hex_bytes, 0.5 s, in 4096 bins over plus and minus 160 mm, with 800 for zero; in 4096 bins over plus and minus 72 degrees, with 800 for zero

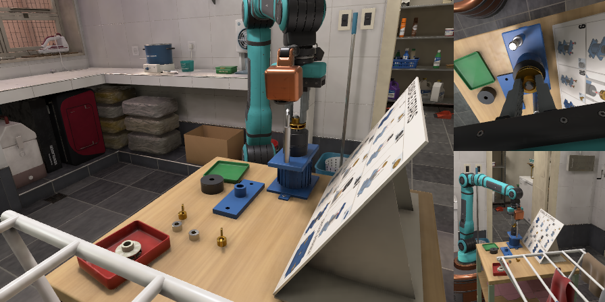R 152 192 691, 0 100 0, 88 0 -48, 20. Camera 1170, -2 36 93, 100 5 0

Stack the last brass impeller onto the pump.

8027FD843800800800A93
